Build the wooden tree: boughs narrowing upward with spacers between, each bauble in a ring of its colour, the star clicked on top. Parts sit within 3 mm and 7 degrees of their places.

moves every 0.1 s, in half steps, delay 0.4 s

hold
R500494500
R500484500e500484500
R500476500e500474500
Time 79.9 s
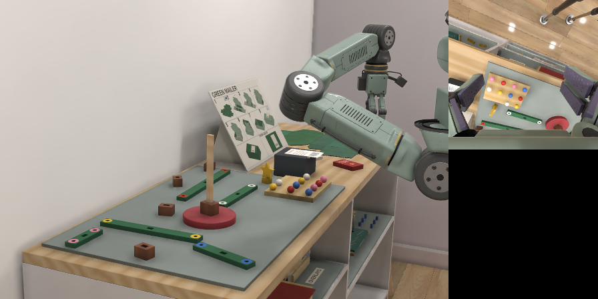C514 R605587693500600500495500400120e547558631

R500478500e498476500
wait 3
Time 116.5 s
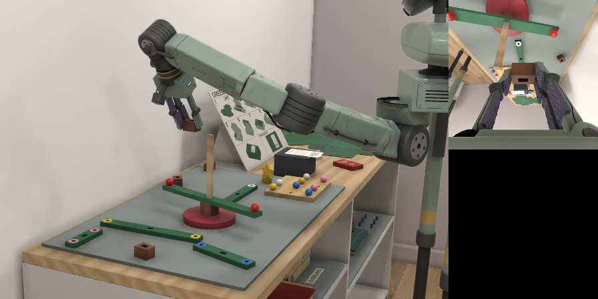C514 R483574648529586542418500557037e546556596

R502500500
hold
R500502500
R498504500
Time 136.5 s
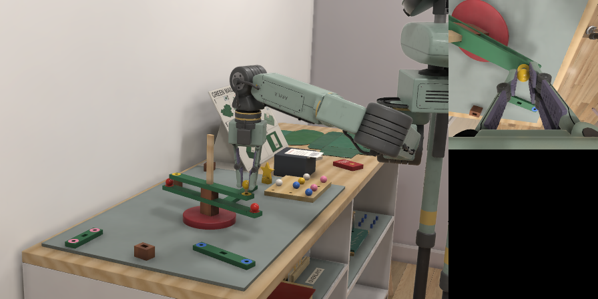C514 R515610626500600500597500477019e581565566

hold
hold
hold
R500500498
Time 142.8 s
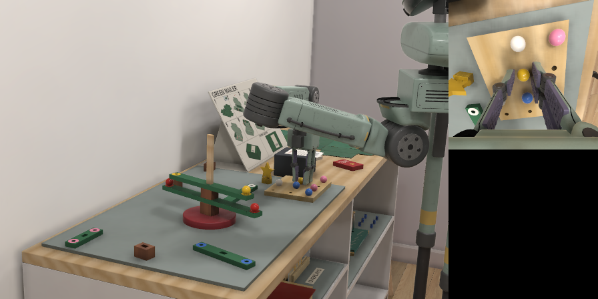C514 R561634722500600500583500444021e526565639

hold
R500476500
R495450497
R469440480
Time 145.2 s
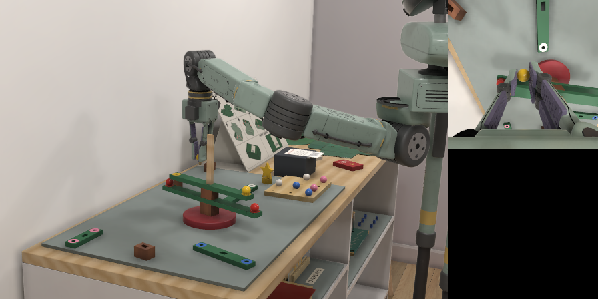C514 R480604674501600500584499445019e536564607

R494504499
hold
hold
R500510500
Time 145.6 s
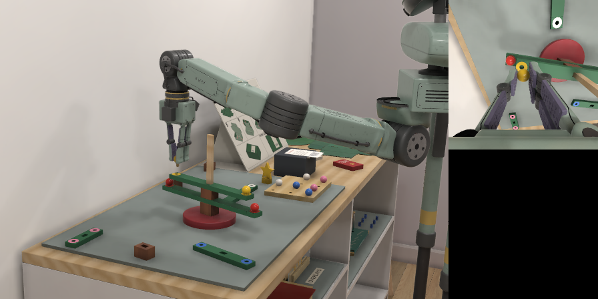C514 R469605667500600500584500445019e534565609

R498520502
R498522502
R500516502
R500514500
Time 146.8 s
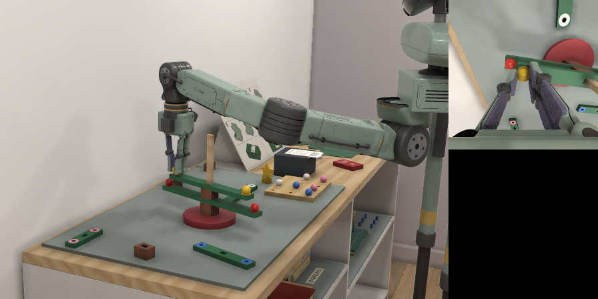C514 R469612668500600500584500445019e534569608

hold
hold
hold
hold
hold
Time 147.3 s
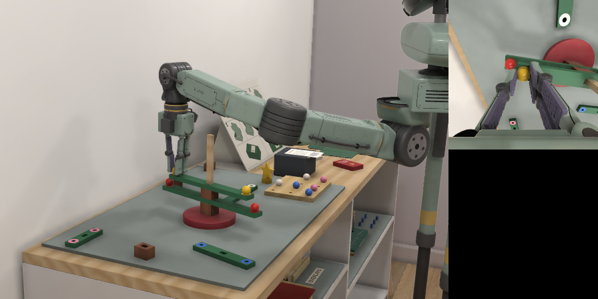C514 R469612668500600500584500445028e534569608

hold
R500478500500504500500
R501460504498508500500
R504458519495516505500
R508468537492528508500
R515482558490532509500
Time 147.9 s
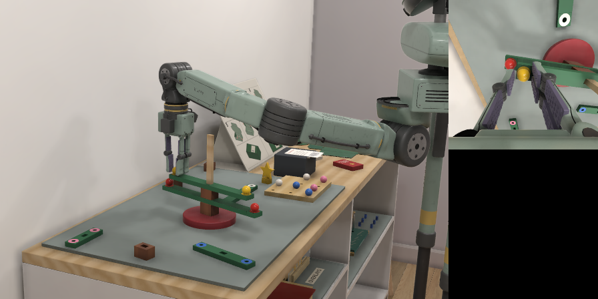C514 R469611668500600500583500444029e534568608

R519494576490532509525
R521504590490532510500
R521510594492530510500
R522514596494530510500
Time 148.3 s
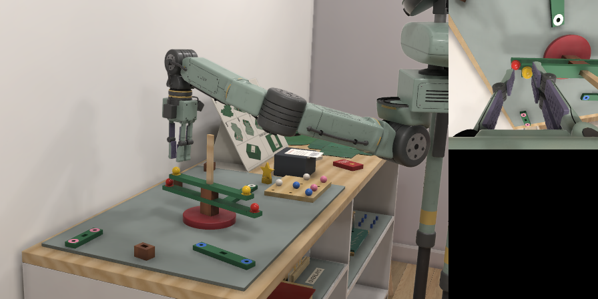C514 R471604676495600495572500430029e533563614

R523516599494532512500
R522518597494530512500
R522520597496530511500
R520520596496530511500e488512562
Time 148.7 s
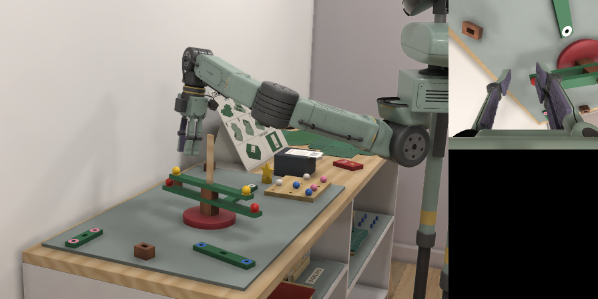C514 R475605696485598491553500415050e529561625

R520520598498530511500
R520522598498530511500
R520522596498530511500
R520520598499532513500
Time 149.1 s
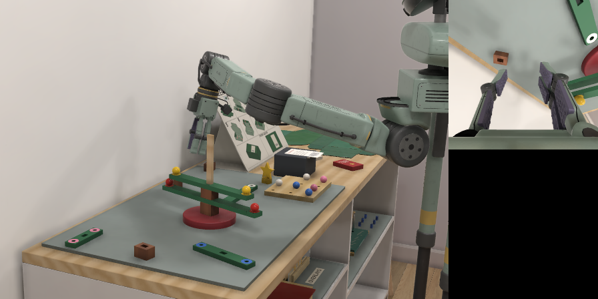C514 R480609718474596491532500405054e527562639

R521522600501532512500
R520522596501530512500
R519524594501532512500
R518524588503532514500
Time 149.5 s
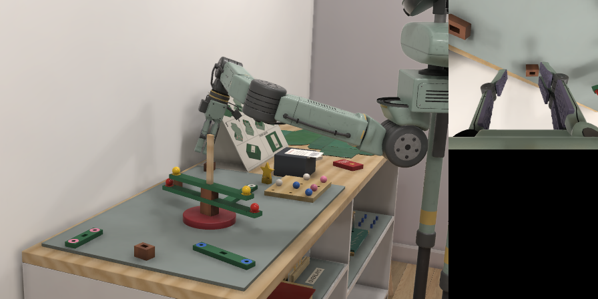C514 R485614740465594497508500400054e526564654

R515526573503532514500
R512526551505530511500
R507526531504526509500
R501514512503514505500
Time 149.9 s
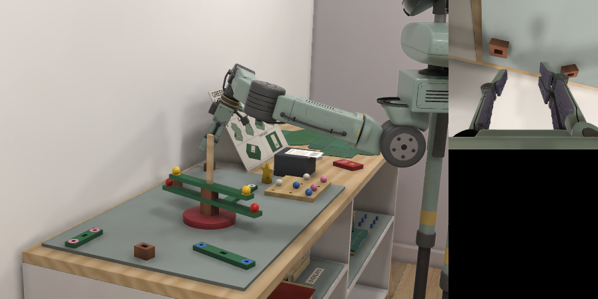C514 R489620760457590506485499401054e527567667

hold
hold
hold
hold
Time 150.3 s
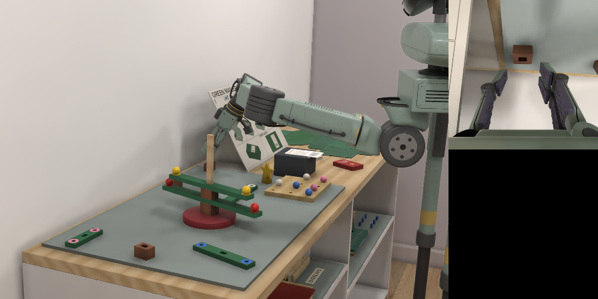C514 R491624768453587516467500405054e527570668

R500502498
hold
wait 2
R500520500
R500542500
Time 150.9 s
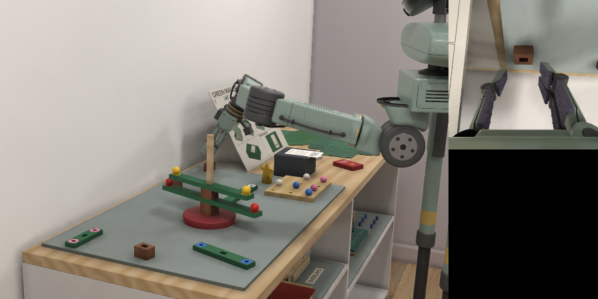C514 R491625768453587517467500405054e527570668

R500552500
R500544500500502500474
R502528500
R500512498
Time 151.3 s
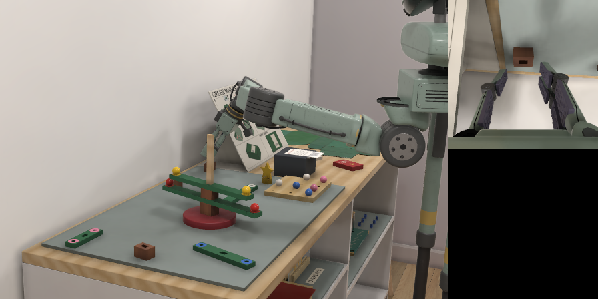C514 R491629768453587516468500405054e526572668

R500504500
hold
hold
hold
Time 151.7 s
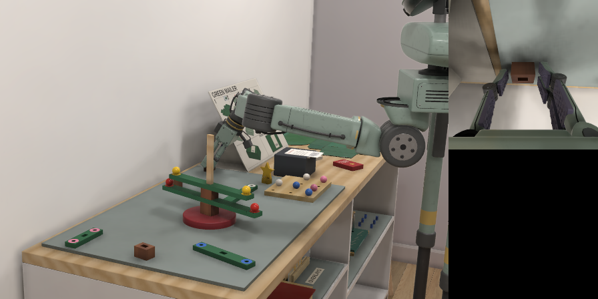C514 R491636768453587517467500406043e526575668

hold
R501476494500492500500e500496502
R500452482500482500500
R500438455500476500500
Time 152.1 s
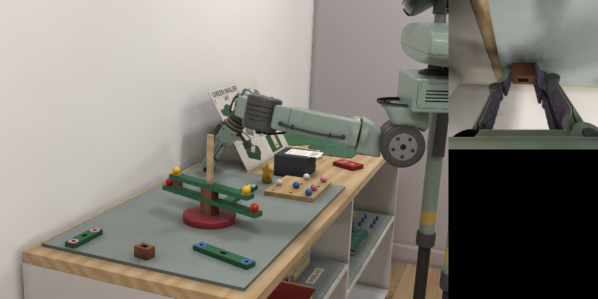C514 R491636768453587517467500406037e526575668

R500434430500472500500
R501438414498472500500
R502442411498476500500
R502446409498478500500
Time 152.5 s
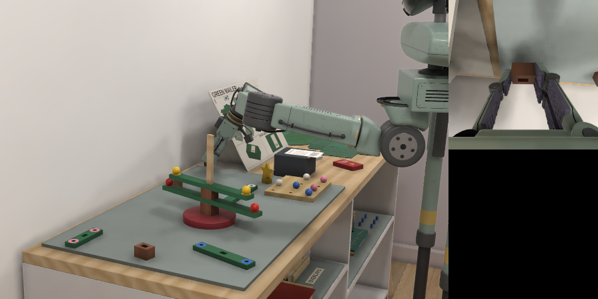C514 R491627763451586512477500403037e526571666

R503446405500476500500
R503448405500476498500
R501450405498478498500
R501448405498478500500e516474435
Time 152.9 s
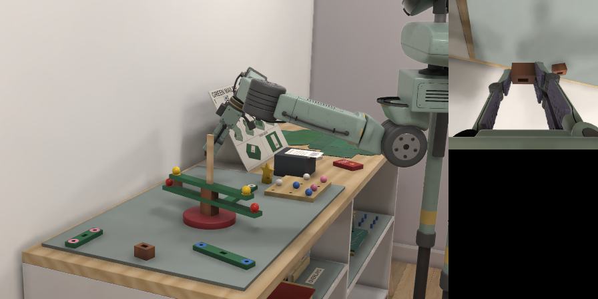C514 R492614744449586502496500400037e527562652

R503448405498476500500
R503450407498478498500
R502450403500478498500
R502450403500476500500
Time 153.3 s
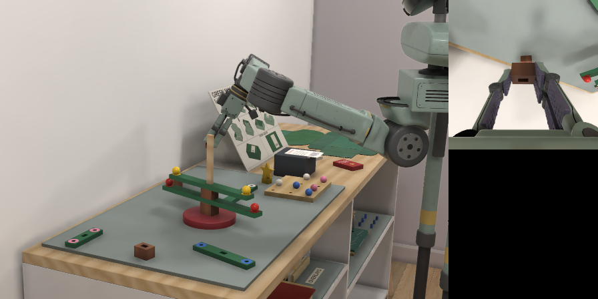C514 R492603723449586494513501401037e529555637

R502452403498476500500
R502452403498478500500
R502454401500478500500e534486441
R502456401500476498500e534490443
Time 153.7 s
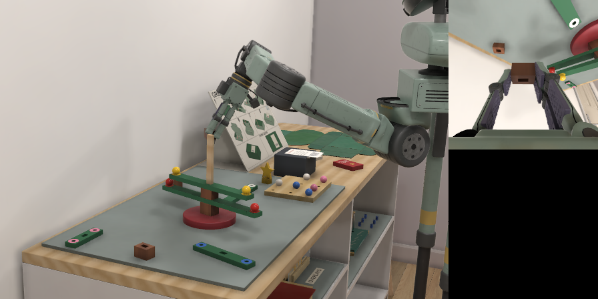C514 R493592703451586486529501404037e535549623

R500460403498476498500
R500462400498476500500
R502464399500476500500
R502472401500474498500
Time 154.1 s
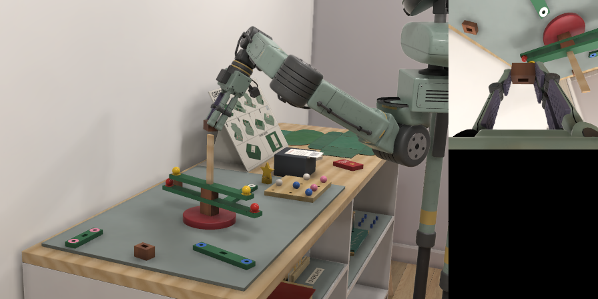C514 R493582682454586478545501411037e543546609

R501478405498470498500
R500492430500470500500
R500502455500474500500
R499506480500484498500
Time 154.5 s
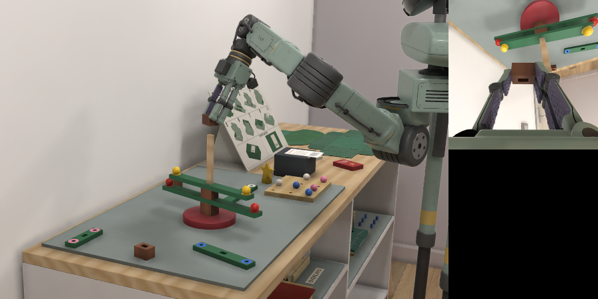C514 R494574659460586470561500421037e552543598

hold
hold
R500500500
hold
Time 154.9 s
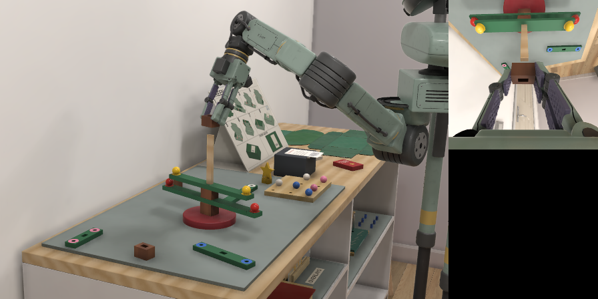C514 R493573648467587463574500433037e556543594

R500504500
R500508502498500502500
R500510502
R500510502
R500510500
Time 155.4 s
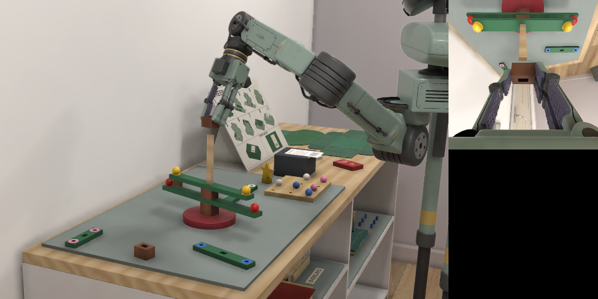C514 R494574648467587463574500433037e556543594

R500510500
R500510500
R500510500e495512495
R500510500
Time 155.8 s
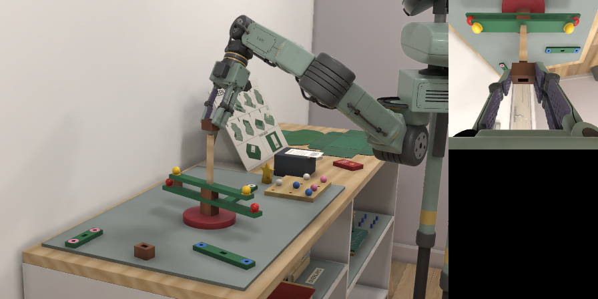C514 R494576649466586462574500433037e556543594

R500510500
R500510500
R500510500
hold
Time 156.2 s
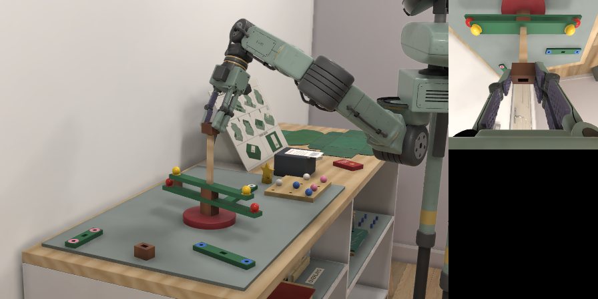C514 R494578649466586462574500433037e555545593

R500502500
hold
hold
R500520500
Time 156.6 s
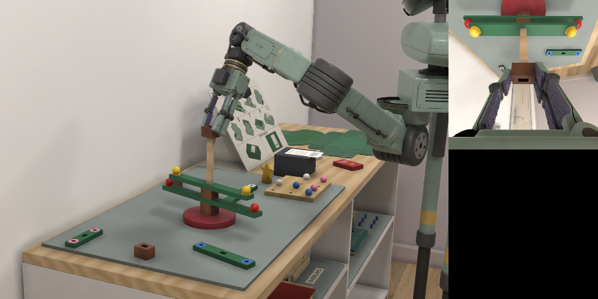C514 R494580649466586462574500433037e554546593

R500542500
R500558500
R500568500
R500572500
R500574500
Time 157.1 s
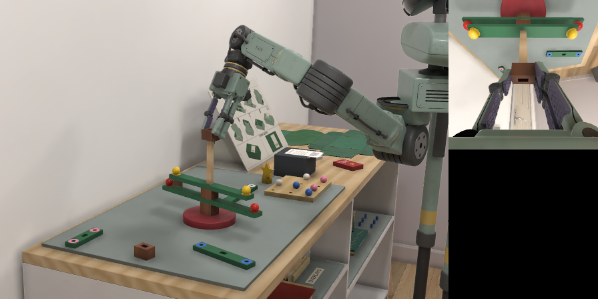C514 R494585649466586462574500433037e554548592

R500568500
R500560500
R500542500
R500526500
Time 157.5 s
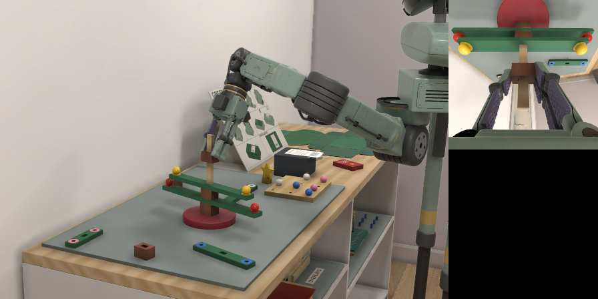C514 R493600649466586462574500433037e552554590

R500512500
R500504500500500500511
hold
hold
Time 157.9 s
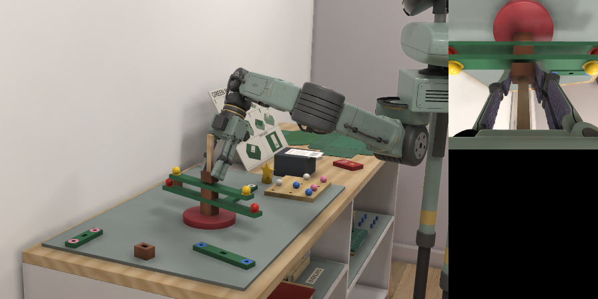C514 R493610649466586462574500433037e551558589

hold
hold
hold
R511482514505498497500
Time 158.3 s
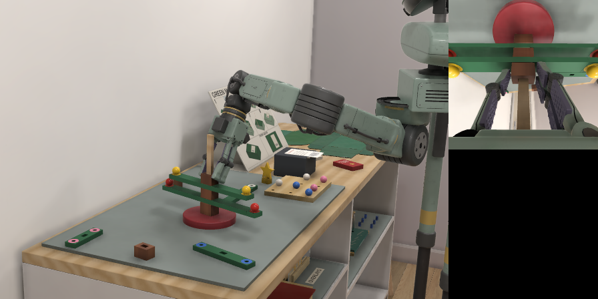C514 R493611649466586462574500433048e551558589

R522468532508496492500e489496515
R530480561514492489500
R534506585519488483500
R534526595521486483500e464492549
R532538595523486482497e468494548
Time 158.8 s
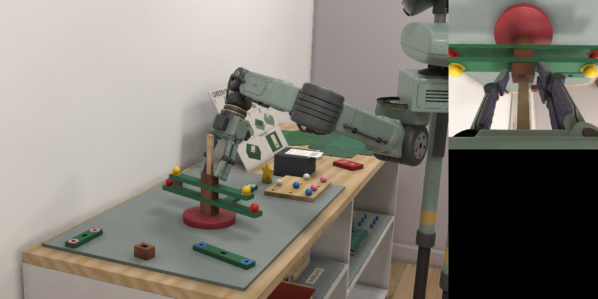C514 R496607652469588465575500434048e550557590

R531544591523486484500
R529548590523488484500
R529550590524488486500
R527550584524486486500
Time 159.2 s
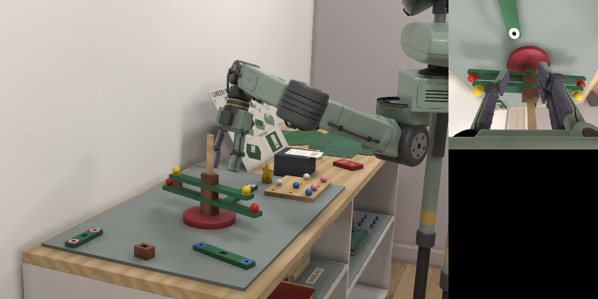C514 R503611672483596476582500442048e542557601

R520546559522488489500
R512540534519492492500
R505524513511496495500
hold
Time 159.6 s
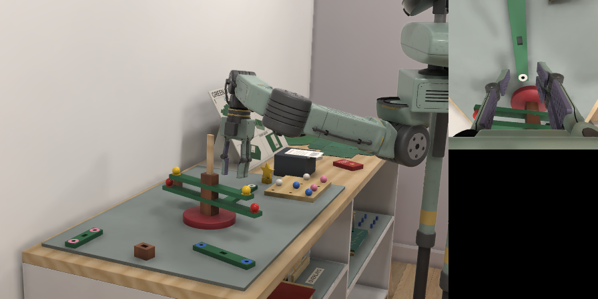C514 R510622691495600491587500451045e534566609

hold
R500500500
R500504500
R500520500
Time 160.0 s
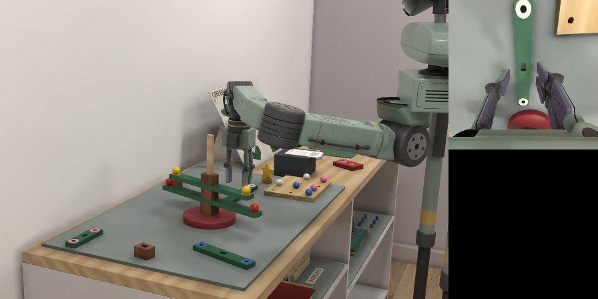C514 R511628695500600500589500454045e533571608

R500536500
R500542500
R500538500500500500475
R500524500
R500512500
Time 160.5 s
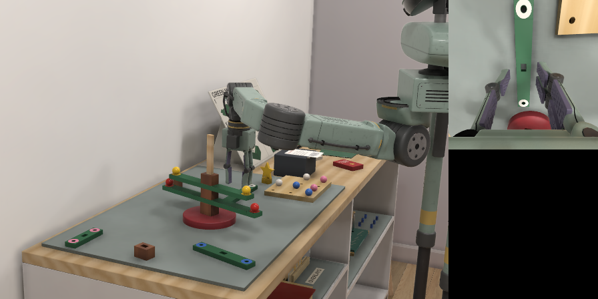C514 R511631695500600500589500454045e533573608

hold
hold
hold
hold
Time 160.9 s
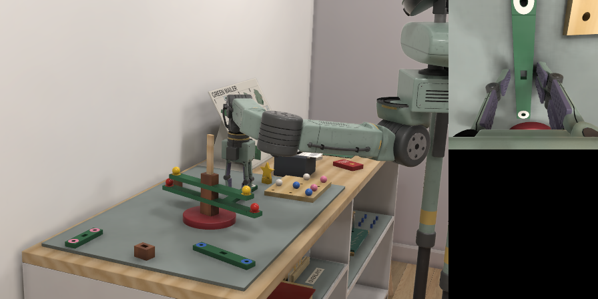C514 R511637695500600500589500454038e533576608

hold
R500476498500490500500
R498450492500480500500
R494432481500472500500
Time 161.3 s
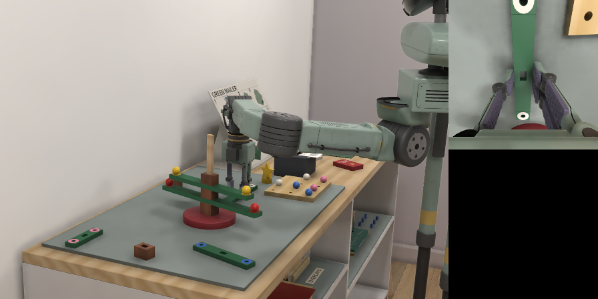C514 R511638695500600500589500454029e533576608

R489424472500466500500
R485420462500464500500
R483416455498464498500
R483416451498464498500
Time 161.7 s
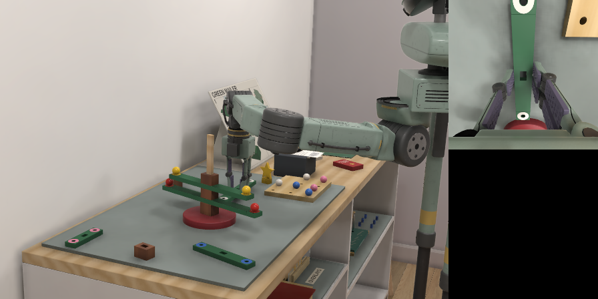C514 R511630694500600500593500463029e534571606

R483414451498462500500
R482416449500462500500
R482420449500464500500
R480422447498464500500
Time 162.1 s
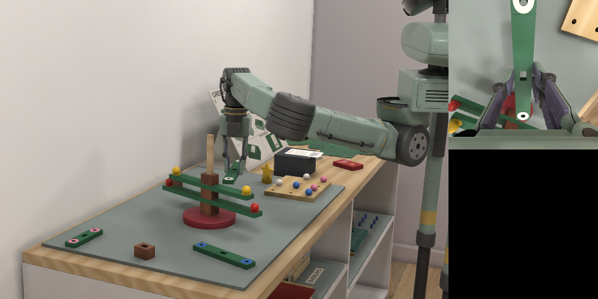C514 R508613686500600500599500490029e540561601

R479426445498464498500
R476430442498464498500
R476438442500466500500
R476448440500464500500
